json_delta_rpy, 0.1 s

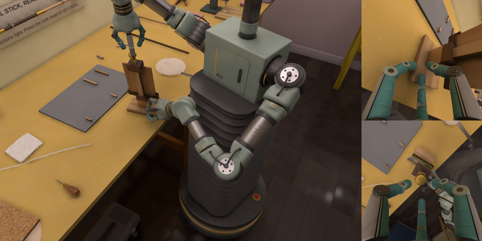R 353 -271 359, -11 -8 -99, -49 87 -1, 50, tips 0 -33 147, 29 16 147, -28 16 146. L 318 -240 40, 7 -82 -57, 5 -57 82, 24, tips 0 20 147, 17 -11 147, -17 -10 147. Base. Camera 862 524 921, -48 -51 -71, -72 69 0

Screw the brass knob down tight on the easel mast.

{"left": {"grip": 0.20}}
